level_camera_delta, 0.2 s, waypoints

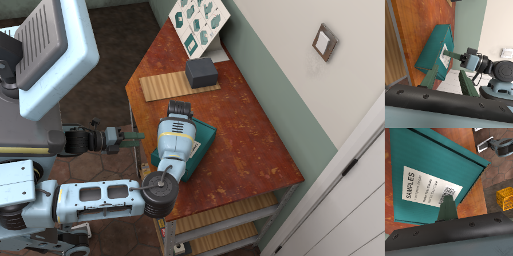R 10 1033 740, -5 98 20, -99 -2 -12, 0. L -116 977 684, 89 32 31, 37 -93 -9, 50. Base. Camera 1120, 6 79 61, 100 -8 0

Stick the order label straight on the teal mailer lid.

R501506500500500500500 L501500500 B500500500
